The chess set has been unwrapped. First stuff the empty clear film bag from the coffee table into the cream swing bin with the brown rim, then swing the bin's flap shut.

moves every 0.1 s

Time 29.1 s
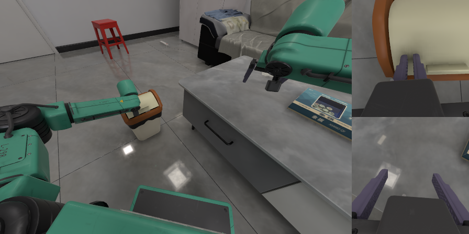C548 R578563349529581551587500450080e598519254 L435625376471587539580500560009e411556293

L500502500
L500501500
hold
hold
L500500500
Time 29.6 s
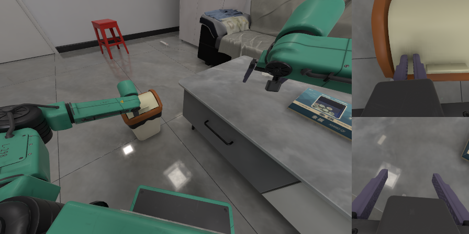C548 R578563349529581551587500450080e598519254 L435625376471587539580500560009e411556293

hold
L499500500
hold
hold
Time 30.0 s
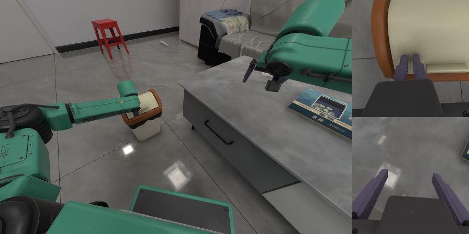C548 R578563349529581551587500450080e598519254 L435626376471587539580500560009e411556293

hold
L502494497
L504488493499500500505e498493498
L507480489499500499500e496491497
L510473484498500499536e494490495
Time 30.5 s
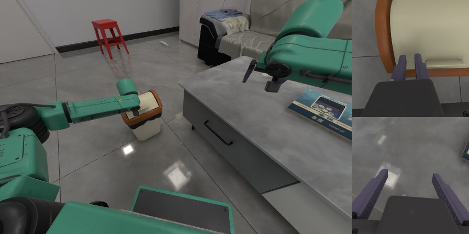C548 R578563349529581551587500450080e598520254 L436622374472588538580500560014e410555292

L514467479498501499500e493490493
L516463476497500498527
L516464475497500498500
L515468478497500499510
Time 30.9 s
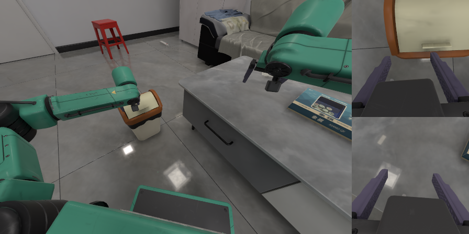C548 R578563349529581551587500450080e598519254 L443607364474590536581499559071e407550289

L511476484
L507484489
L503492494499500499500
hold
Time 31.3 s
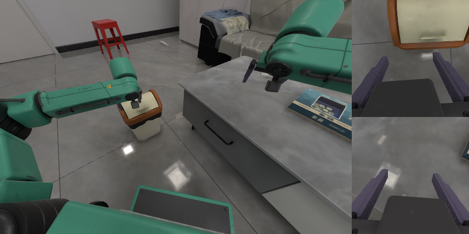C548 R578563349529581551587500450080e598519254 L446600359475590535581500559080e406548288

hold
hold
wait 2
L501499500
hold
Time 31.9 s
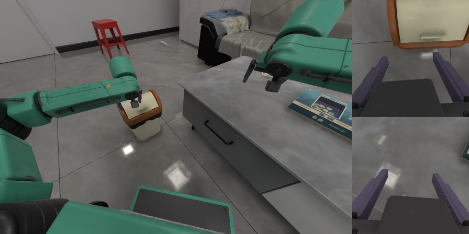C548 R578563349529581551587500450080e598519254 L446600360475591534581500559080e407548288

hold
hold
hold
hold
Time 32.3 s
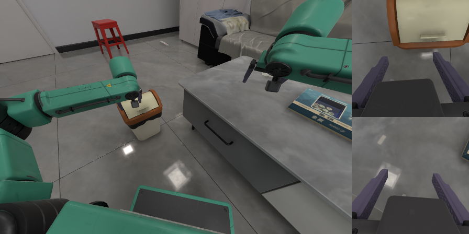C548 R578563349529581551587500450080e598519254 L446600360475591534581500559080e407548288

hold
hold
hold
hold
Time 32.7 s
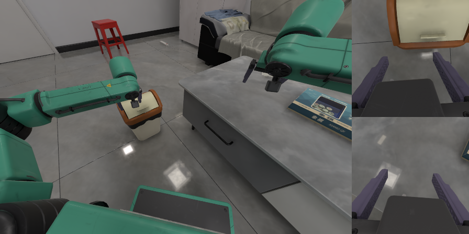C548 R578563349529581551587500450080e598519254 L446600360475591534581500559080e407548288

done
